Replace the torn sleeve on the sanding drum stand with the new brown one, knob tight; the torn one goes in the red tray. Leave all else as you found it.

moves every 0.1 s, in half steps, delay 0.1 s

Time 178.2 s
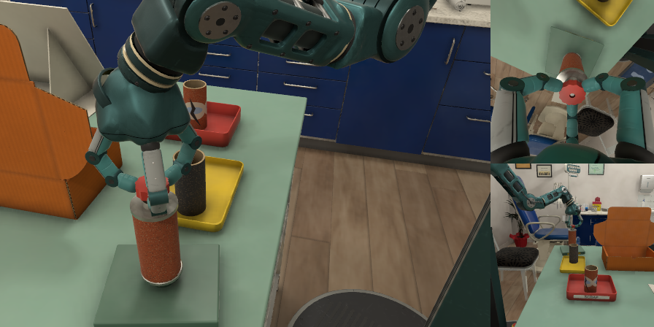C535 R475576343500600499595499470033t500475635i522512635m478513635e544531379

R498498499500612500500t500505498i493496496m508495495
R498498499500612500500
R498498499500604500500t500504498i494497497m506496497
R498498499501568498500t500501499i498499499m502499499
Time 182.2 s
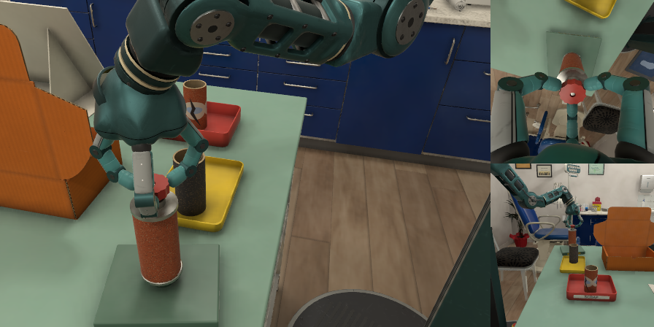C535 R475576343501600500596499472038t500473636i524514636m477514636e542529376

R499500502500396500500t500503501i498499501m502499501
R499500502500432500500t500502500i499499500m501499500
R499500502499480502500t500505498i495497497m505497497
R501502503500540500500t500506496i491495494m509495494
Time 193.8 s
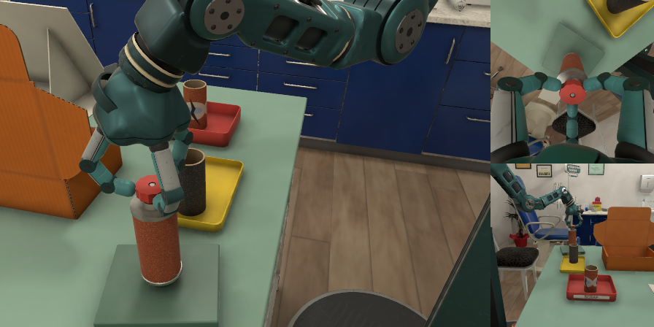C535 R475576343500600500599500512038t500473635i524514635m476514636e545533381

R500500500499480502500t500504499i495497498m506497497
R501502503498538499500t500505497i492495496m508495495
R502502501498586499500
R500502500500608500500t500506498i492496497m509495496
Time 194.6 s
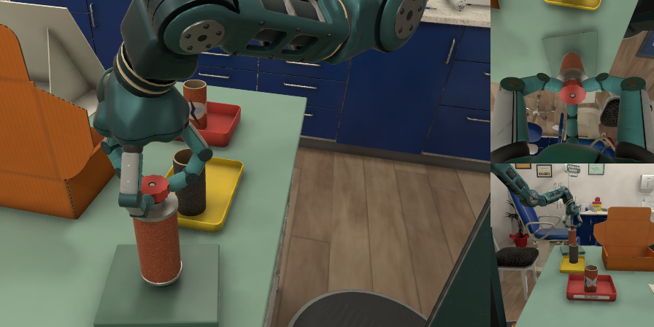C535 R475577343500600499575499434033t500476635i522513635m479512635e540527374

R500500500502604501500
R500500500500566500500
R500500500500524500500
hold
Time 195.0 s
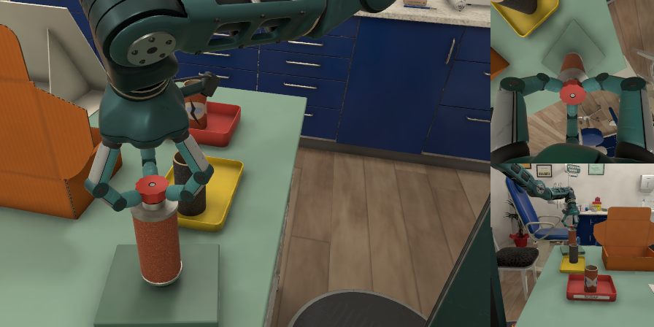C535 R475577343500600500524500403033t500476635i522513635m479512635e531514367

hold
R500500500501502498500t500504498i494496497m506496497
R500500500501504498500t500501499i498499499m502499499
R500500500498502499500t500499500i501500500m499500500
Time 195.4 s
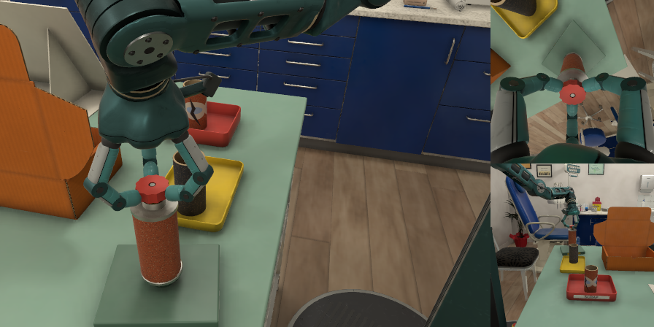C535 R475577343500600501523501403033t500476635i522513635m479512635e531513366

R500500500498490499500t500499500
R498500499500452500500t500498500i501501500m499501500
R499502497499412502500
R500500500499394502500
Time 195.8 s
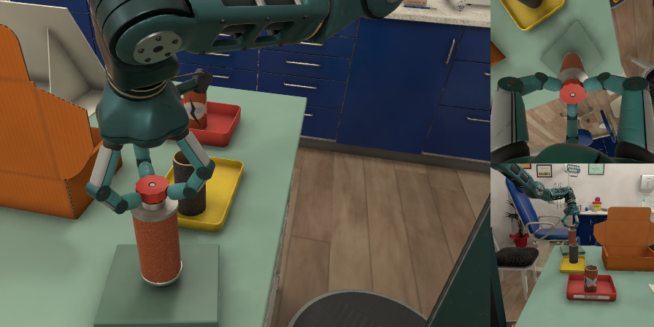C535 R475577343501600500544500410037t500473636i524514636m477513636e533516368

R501500503500392500500
R501500503500392500500
R501500503499398502500t500500501i501500501m502499501
R499500502499434502500t500502500i498499500m502499500
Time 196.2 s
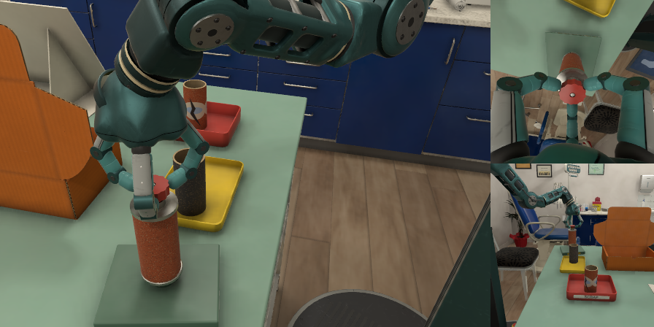C535 R475577343501600500595499470038t500473636i524514636m477513636e542529376

R499500502499480502500t500505498i494497497m506497497
R500502500500538500500t500508497i490494495m509495494
R502502501501586498500i492495496m508495495
R500500500500608500500t500504499i494497498m507496497
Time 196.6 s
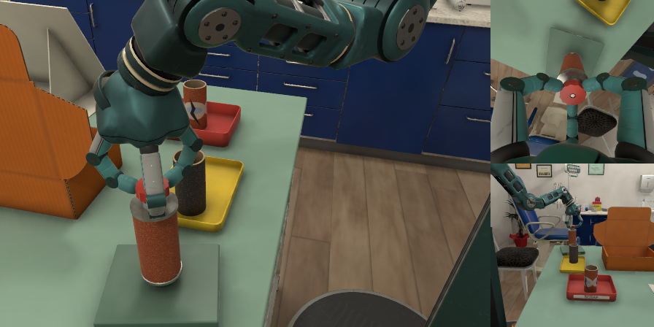C535 R475577343500600500595500469033t500476635i522513635m478513635e544531378

R500500500502612501500t500504498i494496497m507496496
R501500498502610501500t500505498i492496496m508495496
R500500500501604498500t500504498i494496497m507496497
R500498500501568498500t500502499i498499499m502499499
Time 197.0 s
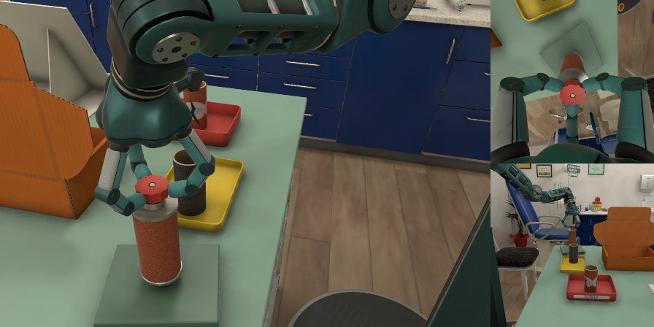C535 R475577343499600500543500410033t500476635i522513635m478512635e536520369

R500498500501530498500t500499500i501500500m499500500
R500500500500506500500t500498500i501501500m499501500
R500500500500488500500
R501500498498450499500
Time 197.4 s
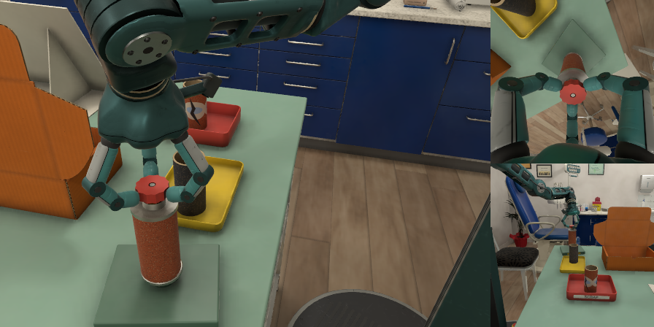C535 R475577343499600500523500403037t500474635i524514636m477513636e531513367

R501500498498414499500
R502500501500396500500
R501500503502390501500
R501500503500392500500
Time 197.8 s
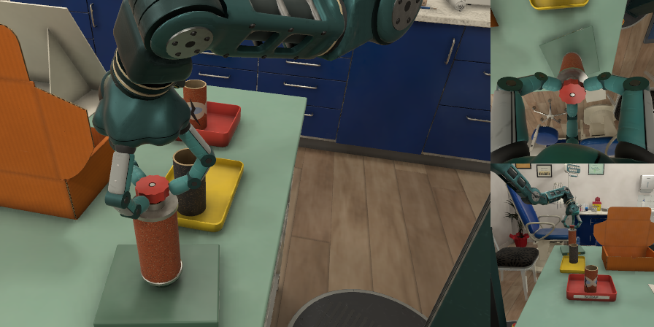C535 R475577343501600500576499435038t500473635i524514636m477513636e538524372

R499500502500400500500t500500501i501501501m502499501
R499500502499434502500t500503500i497498499m503498499
R499502502499478502500t500506498i493496497m507496496
R502502501500538500500t500508496i489494494m510494493
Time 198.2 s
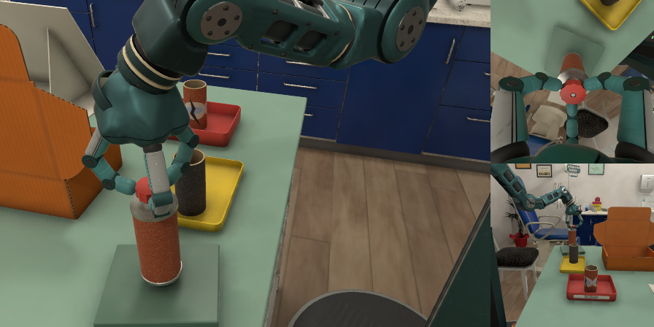C535 R475576343500600500599500489036t500475636i524514636m477513636e544532379

R502502501501586498500t500505497i492495496m508495495
R502500501500608500500t500504498i494496497m507496497
R503500499500614500500t500504498i493496496m508496496
R501500498500612500500t500505498i492495496m509495496
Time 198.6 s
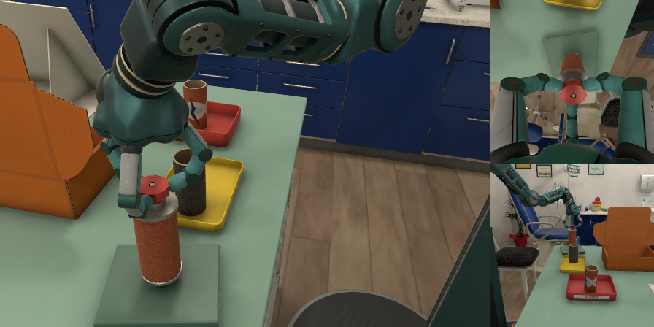C535 R475577343500600499575499433034t500476635i523513635m478513635e540527374

R501498498503604499500t500506497i491495495m509495495
R500498500503566499500
hold
hold
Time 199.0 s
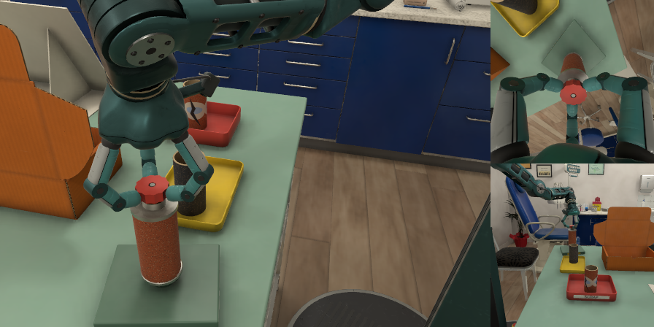C535 R475577343500600500524500403034t500476635i523513635m478512635e531513367

hold
R501498498500498500500t500503499i495497498m505497498
R501500498500496500500t500499500i499500500m501500500
R501500498500500500500i501500500m499500500
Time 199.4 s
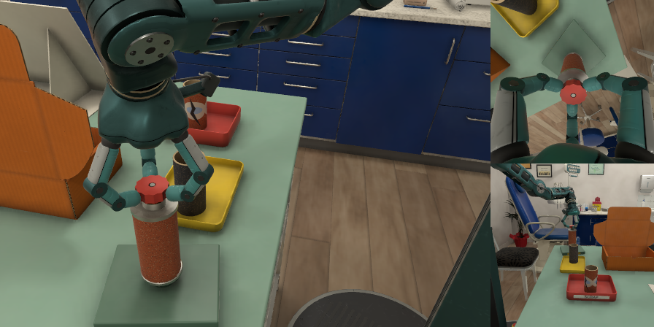C535 R475577343500600500525500403034t500476635i523513635m478513636e531513367

R501500498500496500500t500499500i501501500m499501500
R501500498498458499500
R501502498498416499500
R502500501500396500500t500500499
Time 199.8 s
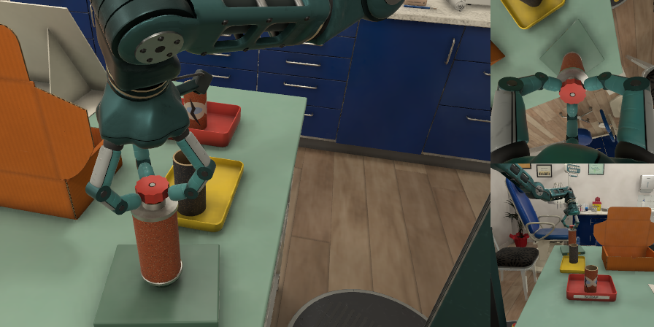C535 R475577343500600499545499411038t500474636i525514636m477513636e533516368

R502498501502392501500i499499499
R501500503502390501500
R501502503500390500500i499499500
R499500502499392502500
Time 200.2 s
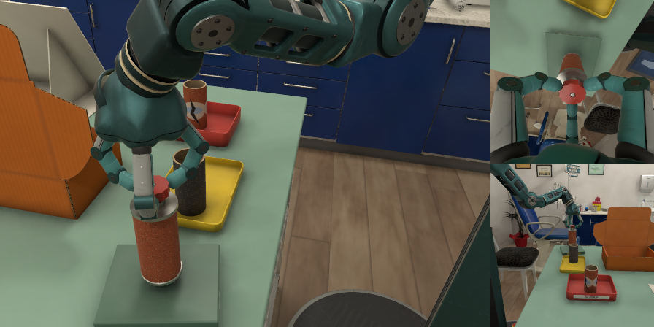C535 R475577343501600500596499471038t500473635i524514635m477513636e542529376

R499500502499400502500t500499501i499499501
R499500502499432502500i494497501
R499500502500472500500t500505498i492496496m508495496
R499500502500492500500t500513494i484491490m517490490
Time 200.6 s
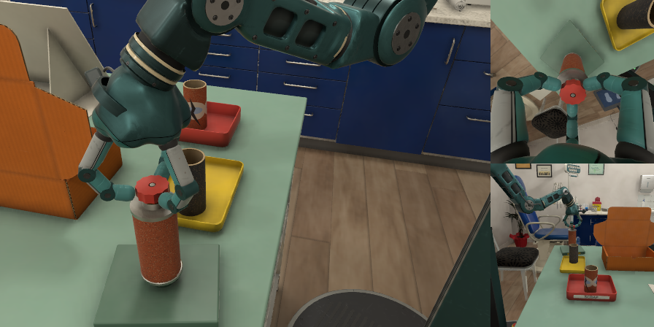C535 R475577343500600500595500530037t500473636i523513637m476514636e546534383

R498500499t500517490i479488483m523487483
Rt500512493i484491488m518490488
Rt500510495i485491490m516491490
R500498500500506500500t500513493i482490487m519489487
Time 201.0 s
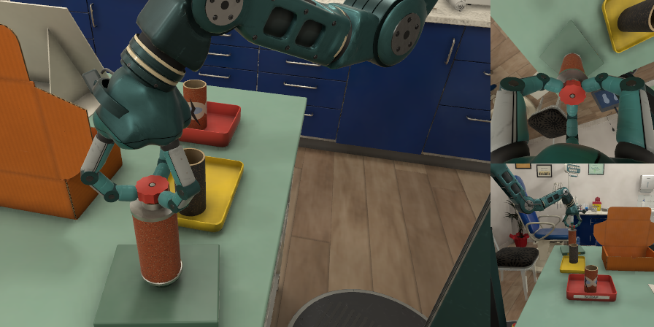C535 R475577343500600500595500532032t500476635i521512635m479512635e546534384

R500498500500528500500t500515491i480489485m521488485
R500500500501550498500
R500498500500562500500
R500498500500564500500
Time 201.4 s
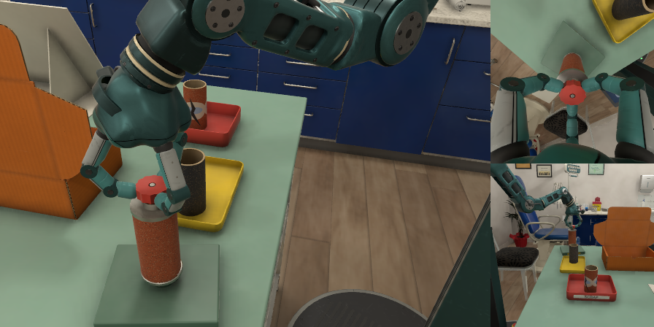C535 R475577343500600500600500508032t500476635i521512635m479512635e545534382

R500498500500564500500
R500498500500564500500
R500498500500564500500
R500498500501566498500
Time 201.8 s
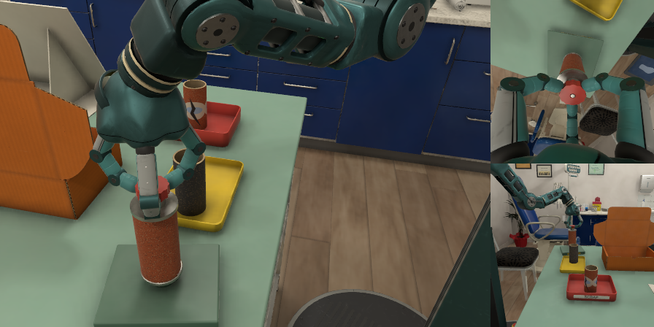C535 R475577343500600500593500462032t500476635i522512635m478512635e543530377

R500498500501566498500
R500498500500562500500
R500498500500548500500
R500498500500532500500
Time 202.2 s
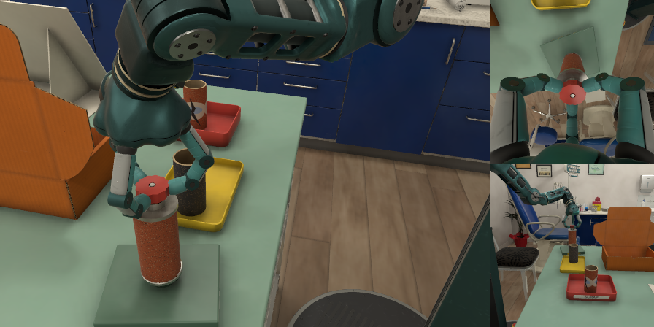C535 R475577343500600500567500426031t500476635i521512635m480512635e539524372

R500498500500526500500
R500498500500524500500i480489486m520490485
R500498500500524500500m520490485
R500498500500524500500m520490485
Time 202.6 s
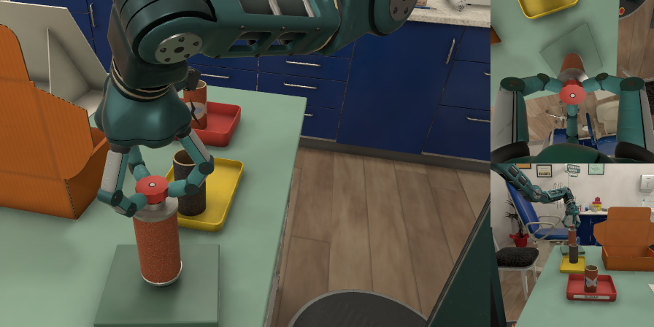C535 R475577343500600500554500416031t500476635i521512635m480512635e536521370

R500498500500526500500m520490485
R500498500500526500500m520490485
R500498500500524500500m520490485
R500498500500524500500m520490485
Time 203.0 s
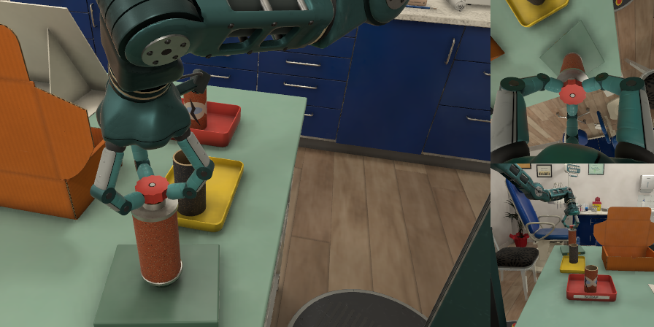C535 R475577343500600500540500408031t500476635i521512635m480512635e534517368

R500498500500526500500m520490485
R500498500500526500500m521490485
Rm521490485
Rm521490485
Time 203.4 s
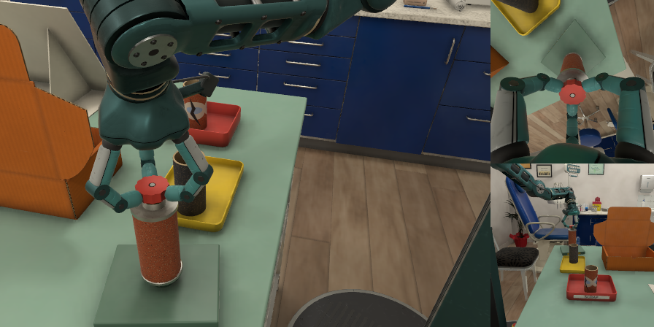C535 R475577343500600500527500404031t500476635i521512635m480512635e531514367

Rm521491485
Rm521491485
Rt500511493i484491490m516493489
R500498500498504499500t500504498i494497497m506497497
Rt500499500i500500501m500500501
Rt500499500m499500500
R502500501500500500500t500498500i501500500m499501500
